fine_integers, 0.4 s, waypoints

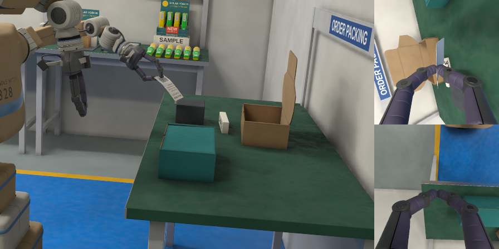R 369 -267 997, 21 0 -98, 0 100 0, 0, tips 0 -6 145, 0 7 146. L 510 396 977, 82 -30 -48, -45 18 -88, 0, tips 0 7 145, 0 -5 146. Base. Camera 640 -1629 1347, -1 97 -26, 100 3 8
36889,-26735,99740,-18,29332,-43,0,0,-624,14476,0,720,14636,50961,39614,97729,-13047,18848,-11029,0,0,674,14497,0,-518,14609,0,0,0

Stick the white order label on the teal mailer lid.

36891,-26730,99737,-18,29332,-21,30,0,-495,14423,0,374,14471,49174,30686,98427,-11258,20657,-12100,0,0,-192,14094,0,902,13881,-4,1,0
